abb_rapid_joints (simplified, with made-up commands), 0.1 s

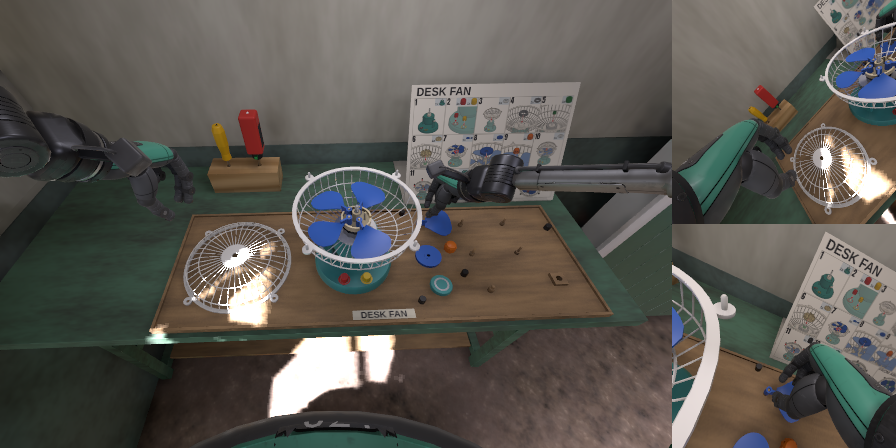R joints 93 49 -125 90 51 -26 82, 564 -221 917, 2 23 -97, 100 -8 0, 6, tips 15 32 124, 16 62 125, 7 44 74, -10 40 66, -21 39 59. L joints 63 86 -63 133 65 -60 40, 410 253 1091, 0 0 -100, -98 22 0, 23, tips 15 -28 124, 24 -66 125, 7 -65 126, -10 -40 66, -21 -39 60. Torso joints 372. Base. Head 0 49. Camera 88 0 1426, 64 0 -77, 0 -100 0
T_ROB_R: MoveAbsJ [92.9,48.9,-125.0,89.8,50.8,-26.5,81.5], v10, fine, tool0;
T_ROB_R: g_MoveTo 6.3;
T_ROB_R: Set_thumb [15.0,31.5,124.3];
T_ROB_R: Set_index [15.6,62.1,125.3];
T_ROB_R: Set_middle [6.5,43.6,74.2];
T_ROB_R: Set_ring [-10.1,40.0,66.4];
T_ROB_R: Set_little [-21.1,39.5,59.2];
T_ROB_L: MoveAbsJ [63.1,85.7,-63.2,133.2,64.5,-60.5,40.2], v10, fine, tool0;
T_ROB_L: g_MoveTo 22.8;
T_ROB_L: Set_thumb [14.9,-27.9,124.1];
T_ROB_L: Set_index [23.7,-66.0,125.4];
T_ROB_L: Set_middle [6.5,-65.4,125.5];
T_ROB_L: Set_ring [-10.0,-40.3,65.9];
T_ROB_L: Set_little [-21.5,-38.7,59.8];
Set_torso [371.7];
Set_base [0.0,0.0,0.0];
Set_head [0.0,48.7];

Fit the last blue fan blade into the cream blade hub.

T_ROB_R: MoveAbsJ [88.9,47.0,-124.3,83.2,57.9,-19.1,70.8], v300, fine, tool0;
T_ROB_R: Set_thumb [14.7,31.3,124.3];
T_ROB_R: Set_index [15.5,62.1,125.3];
T_ROB_R: Set_middle [5.7,43.6,73.5];
T_ROB_R: Set_ring [-10.2,40.0,66.4];
T_ROB_R: Set_little [-21.7,39.5,58.6];
T_ROB_L: MoveAbsJ [62.9,85.8,-63.4,133.2,64.3,-60.3,40.3], v10, fine, tool0;
T_ROB_L: g_MoveTo 22.4;
T_ROB_L: Set_thumb [15.0,-28.3,124.0];
T_ROB_L: Set_middle [6.5,-65.0,125.5];
T_ROB_L: Set_ring [-10.0,-40.9,65.7];
T_ROB_L: Set_little [-21.2,-38.6,59.1];
Set_torso [372.7];
